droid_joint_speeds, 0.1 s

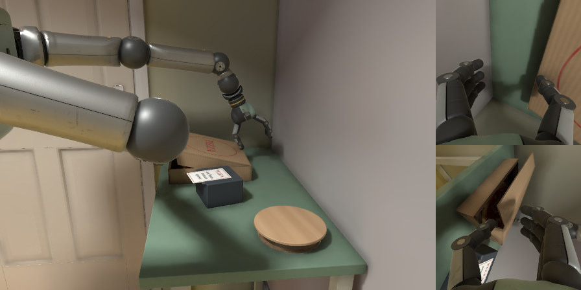R joints 73 10 -108 109 3 -55 75, 488 236 130, 61 67 -42, 16 42 90, 44, tips 0 -32 145, 23 30 147, 0 30 147, -23 30 147. L joints 89 22 -106 30 -53 13 94, 828 319 102, 44 -10 -89, -88 18 -45, 93, tips 0 59 145, 23 -51 147, 0 -52 147, -23 -51 147. Torso joints 715. Base. Camera 357 -728 440, 28 91 -30, 96 -30 0

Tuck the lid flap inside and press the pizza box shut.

[-0.29, 0.00, 0.47, 0.25, -0.69, -0.36, 0.41, 0.66, 0.000, 0.000, 0.000, 0.000, 0.000, 0.000, 0.000, 0.000, 0.000, 0.000, 0.000, 0.000, -0.16, -0.53, -0.47, -0.97, 0.37, 0.60, 0.04, 0.22, 0.000, -0.020, 0.008, 0.000, 0.000, 0.000, 0.000, 0.000, 0.000, 0.000, 0.000, 0.000, 0.014, 0.000, 0.000, 0.00]
